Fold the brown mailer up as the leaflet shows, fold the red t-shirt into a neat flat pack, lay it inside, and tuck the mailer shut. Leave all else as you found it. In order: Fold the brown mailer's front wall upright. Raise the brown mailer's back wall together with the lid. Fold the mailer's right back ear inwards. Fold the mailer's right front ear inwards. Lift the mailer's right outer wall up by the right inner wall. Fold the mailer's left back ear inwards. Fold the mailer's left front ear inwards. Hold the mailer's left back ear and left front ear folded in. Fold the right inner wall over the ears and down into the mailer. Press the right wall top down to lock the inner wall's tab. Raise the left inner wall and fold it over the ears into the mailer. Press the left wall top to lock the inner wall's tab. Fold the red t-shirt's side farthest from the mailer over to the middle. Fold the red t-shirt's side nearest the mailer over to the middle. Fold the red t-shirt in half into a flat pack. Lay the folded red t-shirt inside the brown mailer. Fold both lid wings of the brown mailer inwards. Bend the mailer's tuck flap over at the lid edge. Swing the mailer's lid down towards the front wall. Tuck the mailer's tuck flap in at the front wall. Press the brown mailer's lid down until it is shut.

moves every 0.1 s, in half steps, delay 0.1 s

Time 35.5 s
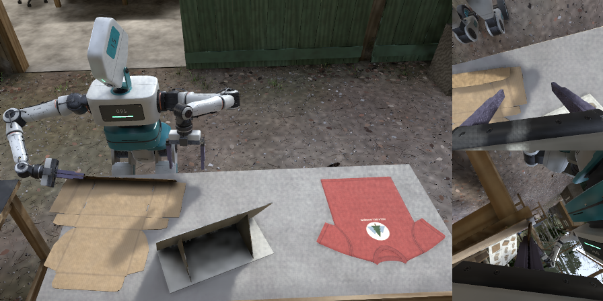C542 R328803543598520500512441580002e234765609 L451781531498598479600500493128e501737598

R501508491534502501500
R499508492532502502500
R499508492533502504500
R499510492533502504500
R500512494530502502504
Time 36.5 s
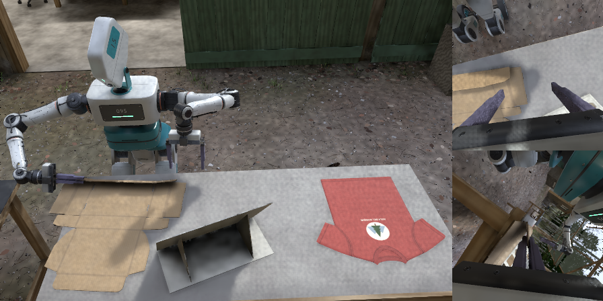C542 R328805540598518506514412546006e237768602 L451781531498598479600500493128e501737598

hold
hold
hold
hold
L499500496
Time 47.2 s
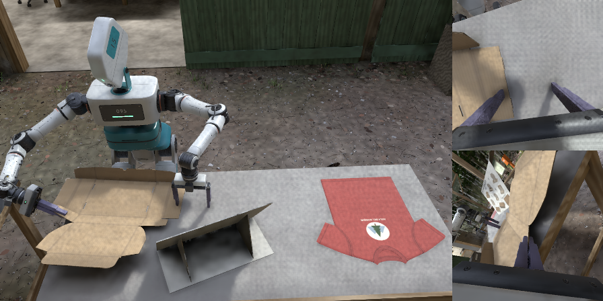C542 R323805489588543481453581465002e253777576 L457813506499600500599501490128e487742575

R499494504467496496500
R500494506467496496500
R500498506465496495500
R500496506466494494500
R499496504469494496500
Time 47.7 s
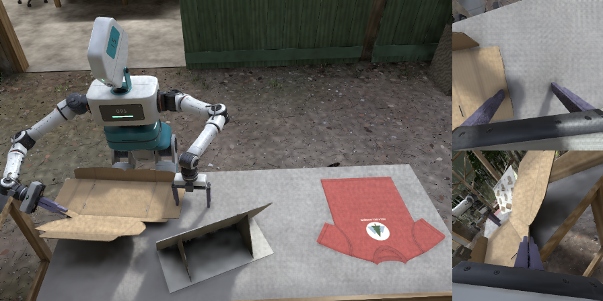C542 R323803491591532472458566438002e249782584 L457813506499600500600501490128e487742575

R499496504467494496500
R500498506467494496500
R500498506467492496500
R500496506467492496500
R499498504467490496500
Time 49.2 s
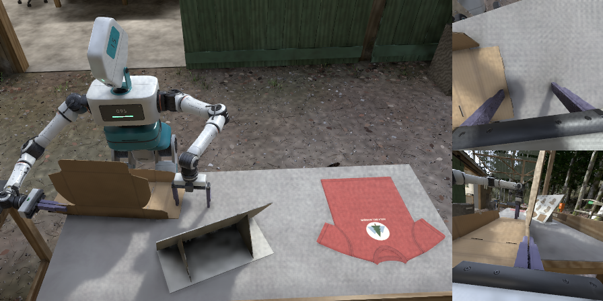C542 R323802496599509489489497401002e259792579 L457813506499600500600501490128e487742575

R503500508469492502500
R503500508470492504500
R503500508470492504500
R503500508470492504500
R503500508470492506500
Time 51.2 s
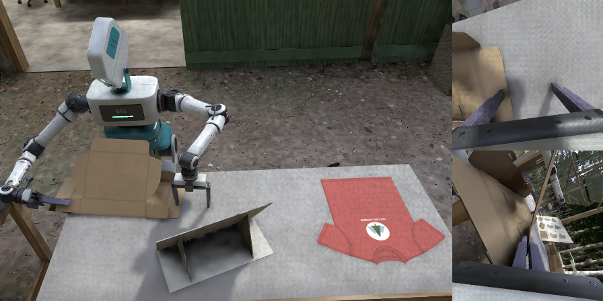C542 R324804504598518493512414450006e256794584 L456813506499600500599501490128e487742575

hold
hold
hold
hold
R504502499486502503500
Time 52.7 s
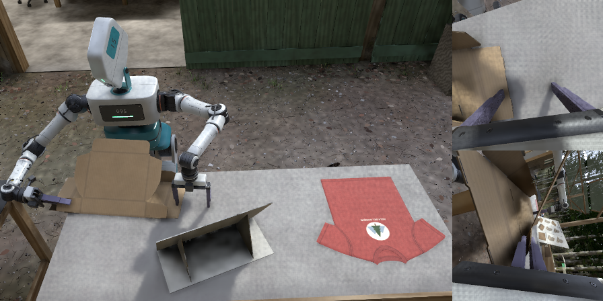C542 R324805505598519491514408464009e255796587 L457813506498600500600501490128e487742575

R504498492506504500500
R505496490520504497500
R503494491526504496500
R501492491529504492500
R501492491531502492504
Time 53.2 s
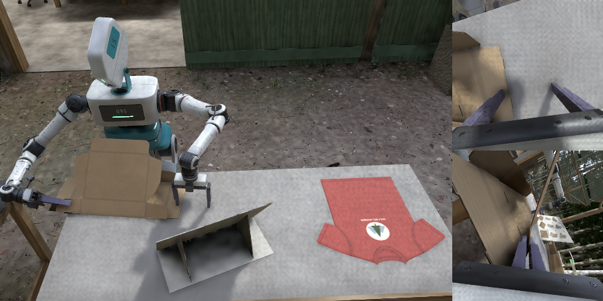C542 R324804503598519492511417446006e256794584 L457813506499600500600501490128e487742575

R501494491529502492504
R499494492530502494504
R499494492532502494500
R499496492532502494504
R499496492532500494500
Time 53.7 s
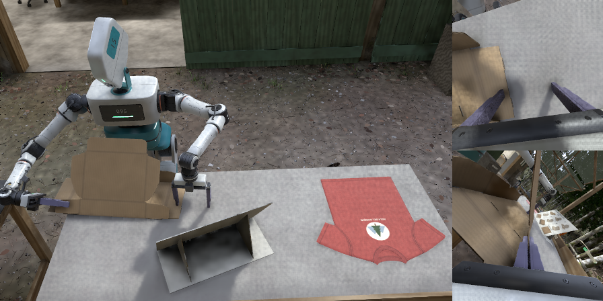C542 R324803501599516494506437423002e258793580 L457813506499600500600501490128e487742575

R499496492530502494500
R499496492529502492500
R499498492531502492500
R499496492531504492500
R499496492531506492500
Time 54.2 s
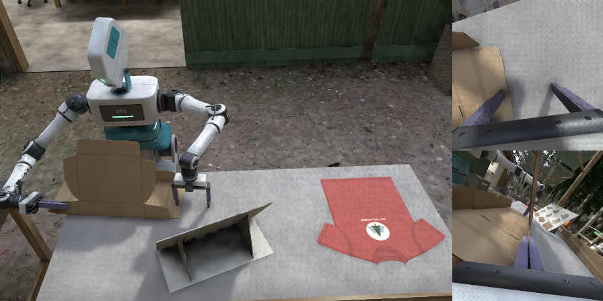C542 R323802499599512496501463407002e260791577 L456813506499600500600501490128e487742575

R500498494531506492500
R500498494531506492500
R500498494532506494500
R500500494532506494500
R500500494530506494500
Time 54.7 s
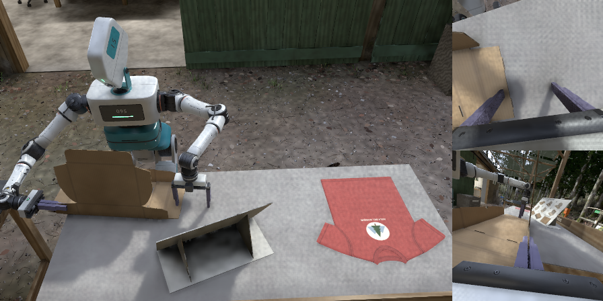C542 R323802497599510493494490401002e260791577 L456813506499600500600501490128e487742575

R501500491528504495500
R501500491524502496528
R501500496513502496500
hold
R502498499499500498500
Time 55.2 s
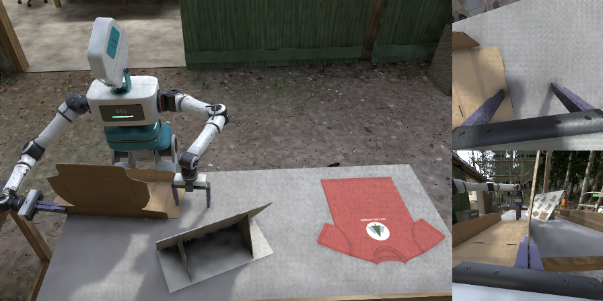C542 R323803495599509491490510401002e260791576 L456813506499600500600501490128e487742575

hold
hold
hold
hold
hold
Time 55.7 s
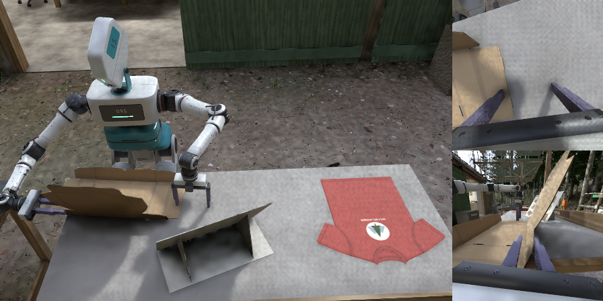C542 R323802495599509492491510401030e261791576 L456813506499600500600501490128e487742575

hold
R500502500506500504500 L496494499
R498502501509498508497 L489484497497500497500
R496502501508498510497 L484474495
R498502501508498510500 L484474497496500499497
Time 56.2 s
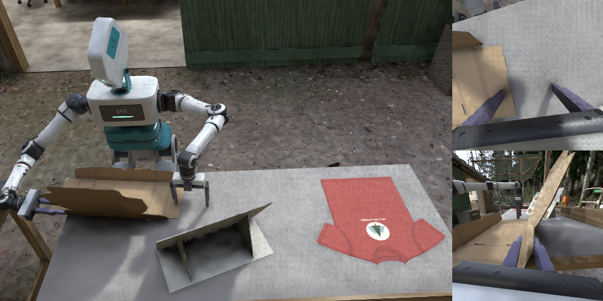C542 R323803495599514493491514401028e260789575 L454810505500600498600500490128e486741574

R498502501510498509500 L484474495
R498502501510498509500 L480476496498500501493
R496502501508498512500 L461486503496500501500
R496504501508496512500 L442496509494498500497
R498502501510496509500 L432498512
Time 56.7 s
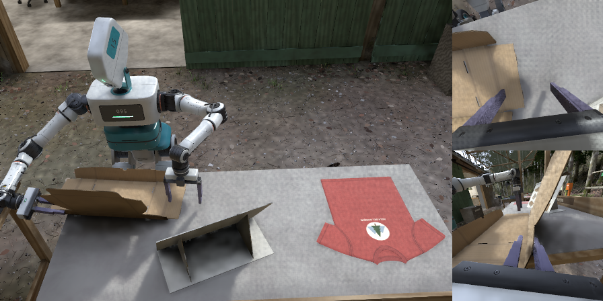C542 R322803496597524497492522403027e260785573 L445806505500600494600500491118e485739573

R499504503510498509497 L430500513496500501496
R499502503508498510500 L432500512494502502500e484488489
R498502501508498510500 L432500512494500502497
R498502501510498509500 L432500510496500501500
R497502503508498510500 L432500510496500501496
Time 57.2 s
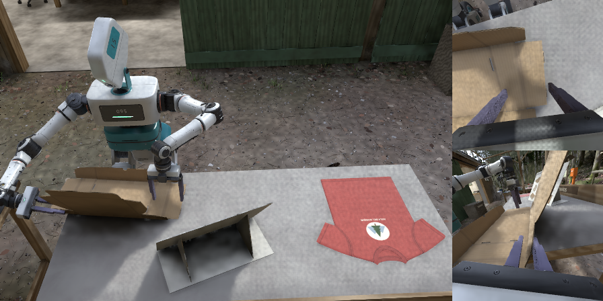C542 R322804496594533501491529405024e261782570 L426806509499599490600500491111e479736569

R498502501504498511500 L432500512494500502500
R498502501502496512500 L432500512494500502497
R498502501500496513500 L432500512496500501500
R499502503500496513500 L432498512496502501496e464486480
R499500503500496513500 L432498512494500502500
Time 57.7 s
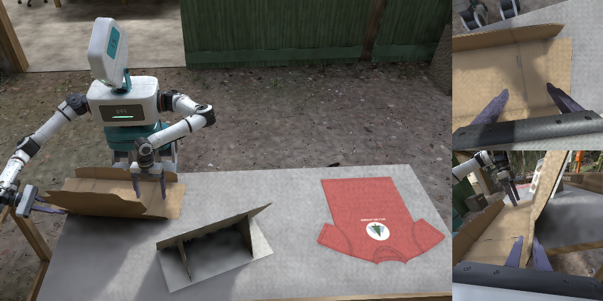C542 R321804496590544505491530405024e261778568 L407805512499599485600500491100e470734563

R498502501500496513500 L434500511494500502500
R498502501500496513500 L452510508
R498502501499496511500 L470520504
R499502503499496511500 L477524501500500500500
R498502501500496513500 L479522501
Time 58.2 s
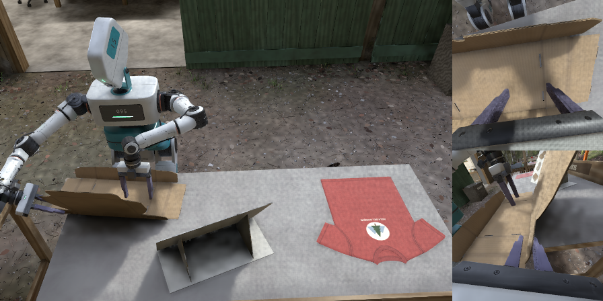C542 R320805497584554508491529405024e262774566 L395809513498598483600500491100e463734559

R498502501500496513500 L487516500
R498500501500496513500 L498514501
R499502503500496513500 L500512500
R498502501500496513500 L500512500
L500512500
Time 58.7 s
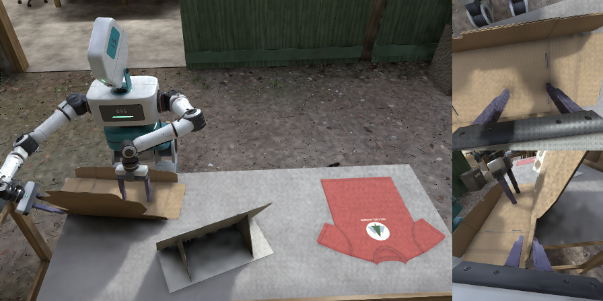C542 R320805497576564511491528404024e264771564 L393813513498598483600500491100e461736558

L501510502
L501512502
hold
hold
R500502506501506515500
R500502513501514527500
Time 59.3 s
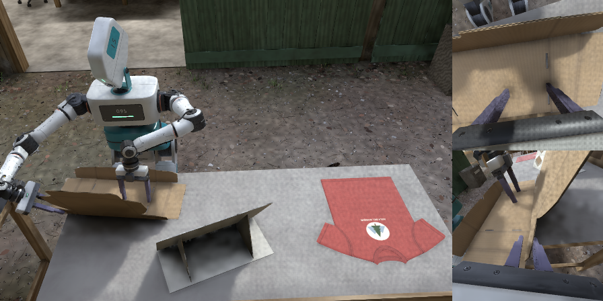C542 R320806497575565511490528404024e263770565 L393813514498598482600500491100e461736558

R500500513500516532500
R500502513502514531500
R504500511501516523500e483482512
R506500511502520512500e479486518
R504500511501520508500
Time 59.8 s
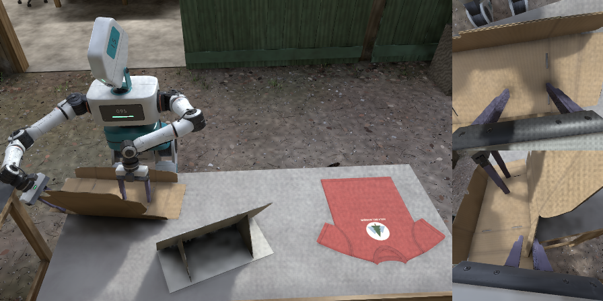C542 R320806501557582501469523408024e256766569 L393813514498598482600500491100e461736558

R506500511501520508500
R508500510503522508500
R510500509502522506500
R507498508499520504500
R507498508499520504500
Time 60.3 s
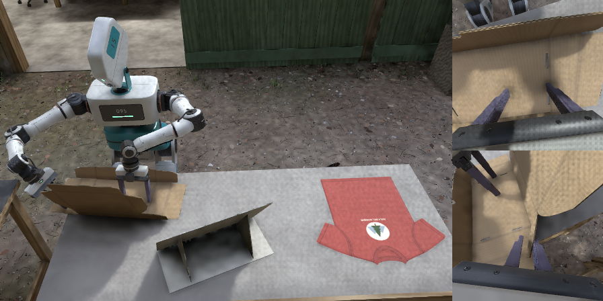C542 R322805504550586491449521417024e252764574 L393813514498598482600500491100e461736558

R509498508499522504500
R509498508499522504500
R509498508499522504500
R509500508500522506500
R511500507500522506500
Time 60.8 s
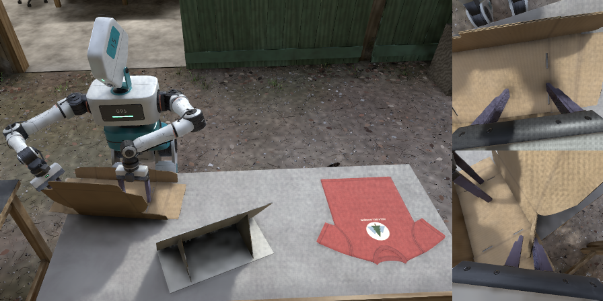C542 R324805506544588481433517428024e250763576 L393813514498598482600500491100e461736558

R510500505499522504500
R510500505501520504500
R510500505501520504500
R512498504501522504500
R511498503502522506500
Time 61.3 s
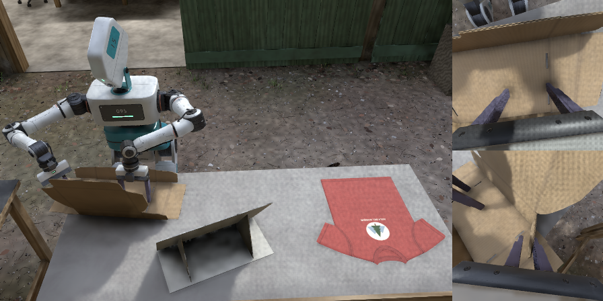C542 R327805508533590472417514445024e250762575 L393813514498598482600500491100e461736558

R511498503504522505500
R513498502504522505500
R516498503504524505500
R522496503506526506500
R524498502506528506500
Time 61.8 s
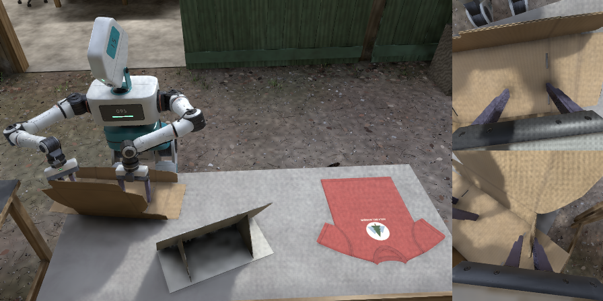C542 R330804509523592469408511463024e254760570 L393813514498598482600500491100e461736558

R523498499506528506500
R522498497507528508500
R526498496507528508500
R525498494506528506500
R523498492506528506500
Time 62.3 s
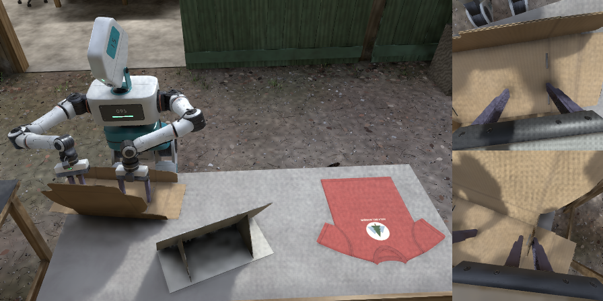C542 R338803509507595471400505493024e269757559 L393813514498598482600500491100e461736558

R524500490505528509500
R523500488505526509500
R518500490504520507500
R510500492503512503500
R505502496501506502500
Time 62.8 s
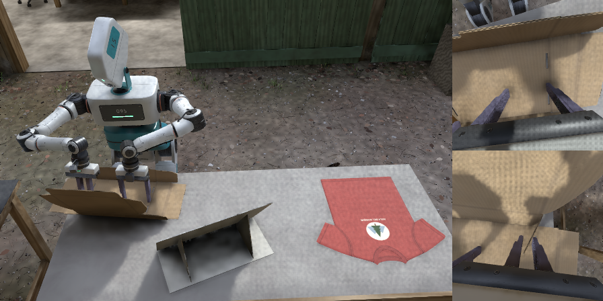C542 R343803506494597476401498515024e280754553 L393813514498598482600500491100e461736558

hold
R499502498500500500500
hold
R497500499
R490496501503496497500
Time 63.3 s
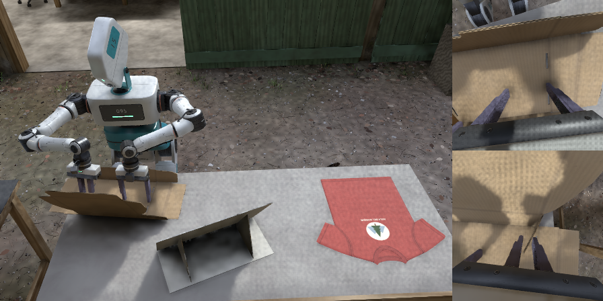C542 R343803506493597476402497518024e281754552 L393813514498598482600500491100e461736558

R478492503505492496500
R472492503
R469492502
R467488496
R467484490
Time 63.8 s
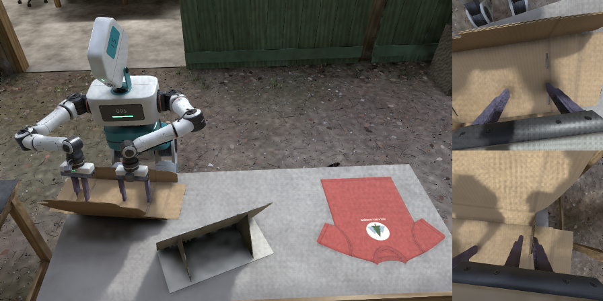C542 R336800506495597478401498514024e275753555 L393813514498598482600500491100e461736558

R469476483
R472470484500500500497
R473474509502498499500e479478513
R477480539504496499494e464468525
R478482554504496499500e461476528
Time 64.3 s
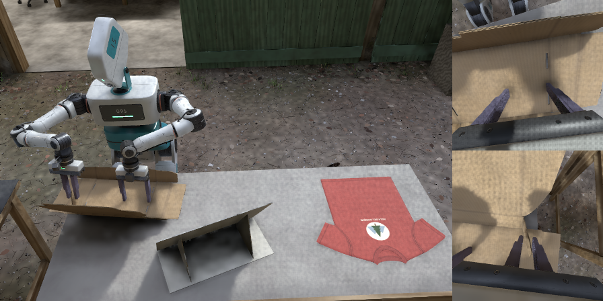C542 R328794506496598479401499513024e268748559 L393813514498598482600500491100e461736558

R479482556506496498496e465486527
R478482554506496498500e464476531
R480484555506496498495e465474533
R486492566510498499500
R492502577512500498500
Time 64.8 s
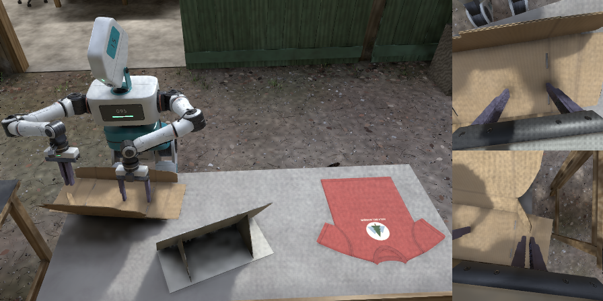C542 R323789522499598483400500509009e259743567 L393813514498598482600500491100e461736558

R496508582512500498500
R498508583515500499497
R498506583515500499500
R497508579513500500497
R499514568508500499500
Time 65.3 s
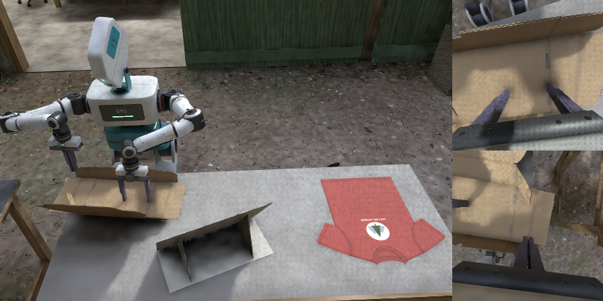C542 R321790545500600493400500509000e253744573 L393813514498598482600500491100e461736558

R504520556
R505524551
R505524547
R505530528
R502536506
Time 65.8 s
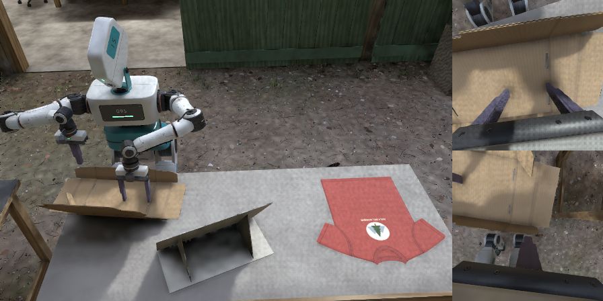C542 R322796560500600495400500509000e250747576 L393813514498598482600500491100e461736558

R501538496
R503538495e498512501
R503538497e500510500
R501536497
R499522498
